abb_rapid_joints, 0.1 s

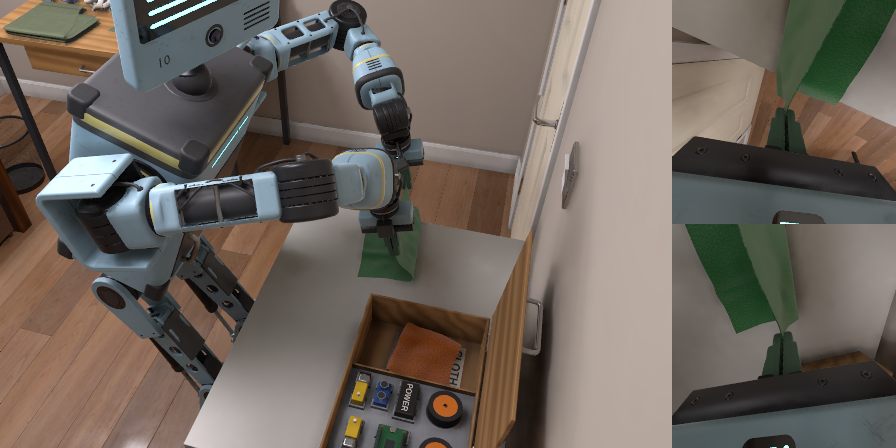R joints 129 -8 -124 87 97 -54 -6, 472 82 102, 21 3 -98, 97 12 21, 2. L joints 115 63 -109 121 67 -73 -19, 451 317 99, 22 9 -97, -97 -13 -23, 2. Torso joints 438. Base. Camera 642 -878 1096, -22 69 -69, 96 29 -2
T_ROB_R: MoveAbsJ [128.8,-7.8,-123.8,87.0,96.7,-54.3,-5.6], vmax, fine, tool0;
T_ROB_R: g_MoveTo 1.9;
T_ROB_L: MoveAbsJ [114.8,63.1,-109.5,121.3,67.2,-72.9,-18.9], vmax, fine, tool0;
T_ROB_L: g_MoveTo 1.9;
Set_torso [438.0];
Set_base [0.0,0.0,0.0];

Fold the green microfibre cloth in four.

T_ROB_R: MoveAbsJ [128.8,-7.5,-124.2,90.6,91.6,-53.2,0.1], vmax, fine, tool0;
T_ROB_R: g_MoveTo 0.0;
T_ROB_L: MoveAbsJ [113.6,64.3,-110.1,124.1,62.8,-72.0,-15.9], vmax, fine, tool0;
T_ROB_L: g_MoveTo 0.5;
Set_base [0.0,0.1,0.0];
